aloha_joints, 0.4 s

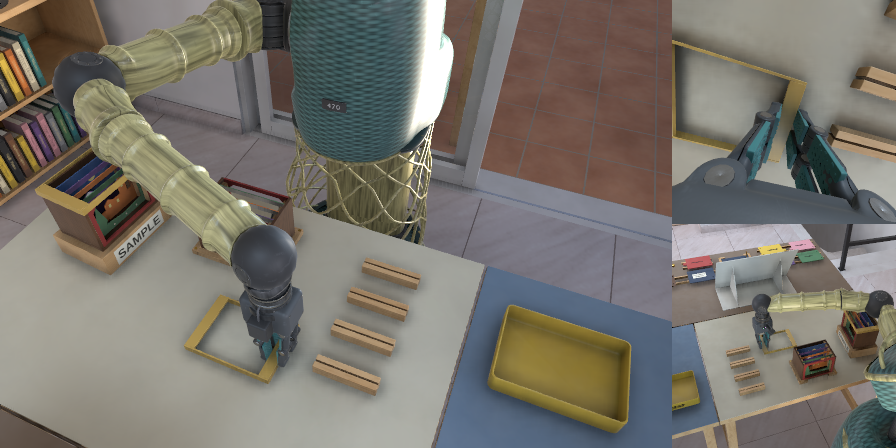R joints 101 14 80 83 102 84 -109, 789 117 27, -1 0 -100, 6 100 0, 18. Torso joints 521. Camera 1184 362 804, -64 -23 -73, -34 94 0
[1.760, 0.242, 1.399, 1.450, 1.775, 1.474, -1.899, 0.16, 0.521]

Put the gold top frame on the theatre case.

[1.801, 0.245, 1.438, 1.441, 1.807, 1.531, -1.905, 0.00, 0.521]
